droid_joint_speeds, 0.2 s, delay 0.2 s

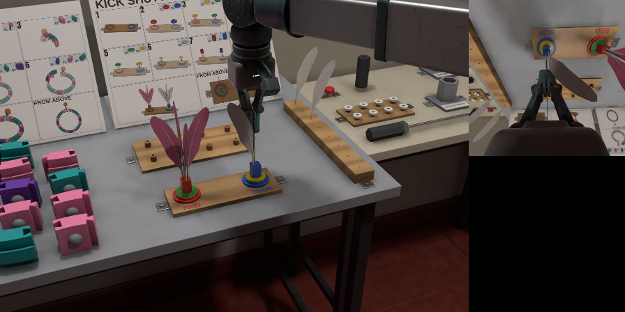R joints -25 86 133 131 -1 -84 24, 711 309 122, 4 0 -100, -2 100 0, 0. Torso joints 691. Base. Camera -84 603 585, 81 -26 -53, -33 -94 -3

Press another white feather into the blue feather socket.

[0.00, 0.01, -0.001, -0.001, 0.00, -0.01, 0.02, 1.00, -0.001, 0.000, 0.000, 0.00]
